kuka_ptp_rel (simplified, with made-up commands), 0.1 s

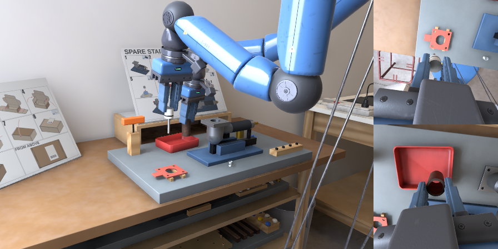R joints -33 39 44 -4 -72 18, 598 102 132, 19 5 -98, 26 -97 0, 31. L joints 18 -6 127 4 -110 -17, 401 303 238, 20 -1 -98, -2 -100 0, 23. Torso joints 845. Base. Camera -310 746 419, 79 -56 -27, -57 -82 2

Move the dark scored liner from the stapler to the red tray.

R: PTP_REL {A1 0.01, A2 0.06, A3 -0.12, A4 0.00, A5 0.05, A6 0.00}
R: GRIP(0.0)
L: GRIP(0.0)
